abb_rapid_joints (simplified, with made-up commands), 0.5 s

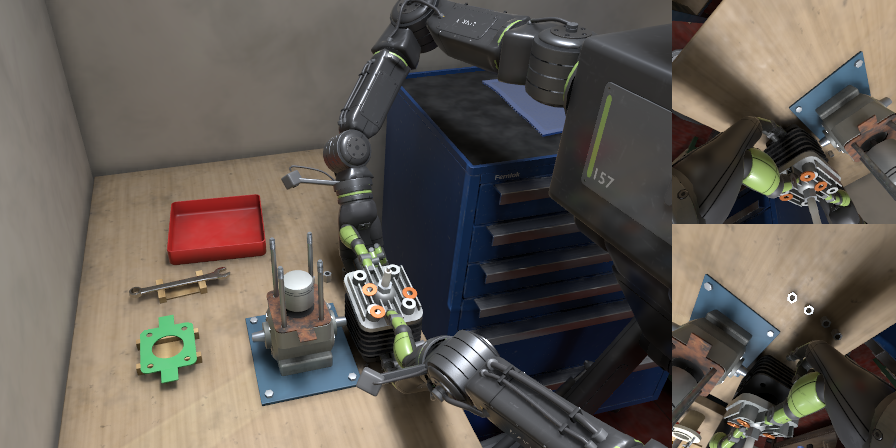R joints 89 81 -124 116 117 -39 106, 344 -231 70, 11 96 -26, -4 -25 -97, 58, tips 16 1 126, 15 104 124, 6 43 75, -10 40 66, -21 39 59. L joints 68 28 -100 105 88 -31 148, 357 -111 76, -14 -99 -9, -2 -9 100, 60, tips 16 -21 125, 24 -96 126, 7 -96 126, -10 -43 56, -22 -42 51. Torso joints 431. Base. Camera 667 438 706, -31 -76 -57, -93 38 0
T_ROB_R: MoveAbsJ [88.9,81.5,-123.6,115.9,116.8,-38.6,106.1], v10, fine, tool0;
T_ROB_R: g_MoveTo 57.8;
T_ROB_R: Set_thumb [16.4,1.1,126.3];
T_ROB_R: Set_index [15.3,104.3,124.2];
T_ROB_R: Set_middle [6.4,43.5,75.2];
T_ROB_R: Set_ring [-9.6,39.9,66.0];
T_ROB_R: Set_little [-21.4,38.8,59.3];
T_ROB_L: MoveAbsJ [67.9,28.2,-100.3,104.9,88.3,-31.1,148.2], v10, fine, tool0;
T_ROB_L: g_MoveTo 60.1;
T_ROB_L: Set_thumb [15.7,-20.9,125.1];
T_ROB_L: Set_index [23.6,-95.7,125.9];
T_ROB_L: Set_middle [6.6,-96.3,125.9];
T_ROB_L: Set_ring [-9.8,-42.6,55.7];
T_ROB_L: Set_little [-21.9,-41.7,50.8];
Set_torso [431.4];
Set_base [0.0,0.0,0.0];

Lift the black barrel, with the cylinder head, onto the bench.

T_ROB_R: MoveAbsJ [95.3,83.3,-119.0,113.9,113.1,-55.4,103.8], v80, fine, tool0;
T_ROB_R: g_MoveTo 59.1;
T_ROB_R: Set_thumb [15.1,-8.5,124.0];
T_ROB_R: Set_index [14.8,86.8,120.2];
T_ROB_R: Set_middle [6.6,43.6,73.9];
T_ROB_R: Set_ring [-9.7,39.9,66.2];
T_ROB_R: Set_little [-21.3,38.8,59.3];
T_ROB_L: MoveAbsJ [68.0,28.5,-100.7,104.9,88.4,-31.6,148.0], v10, fine, tool0;
T_ROB_L: g_MoveTo 13.2;
T_ROB_L: Set_thumb [18.0,-53.8,114.7];
T_ROB_L: Set_index [22.5,-81.7,127.1];
T_ROB_L: Set_middle [6.2,-82.5,125.0];
T_ROB_L: Set_ring [-9.8,-42.7,55.6];
T_ROB_L: Set_little [-21.5,-41.4,51.2];
Set_base [0.0,0.1,0.0];
